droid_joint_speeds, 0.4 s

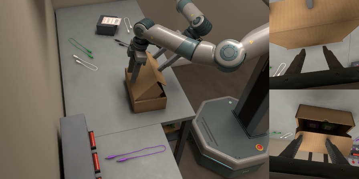R joints 47 21 -80 113 5 -95 83, 612 -34 168, 71 -3 -71, 4 100 0, 80. L joints 60 3 -64 60 44 -85 46, 750 -4 142, 20 -1 -98, 5 100 0, 60. Torso joints 886. Base. Camera 946 818 983, -17 -65 -74, -97 24 1

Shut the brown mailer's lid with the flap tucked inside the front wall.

[-0.09, -0.01, -0.05, -0.12, -0.11, 0.13, 0.03, 0.38, -0.05, 0.02, -0.01, 0.06, -0.03, 0.00, 0.05, 0.53, 0.000, 0.000, 0.000, 0.000]
